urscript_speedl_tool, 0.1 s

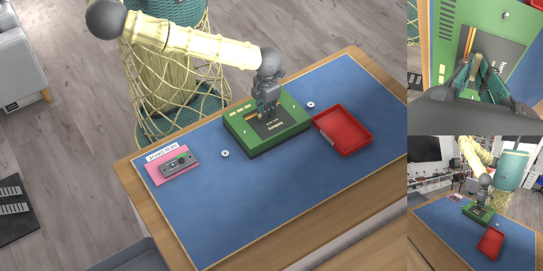R 87 1331 1124, 0 100 0, 49 0 -87, 14. Camera 1429, -7 79 61, 100 9 0

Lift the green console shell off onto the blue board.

speedl(in_tool([0.000, 0.000, -0.114, 0.00, 0.00, 0.00]), a=5)
rq_move(238)
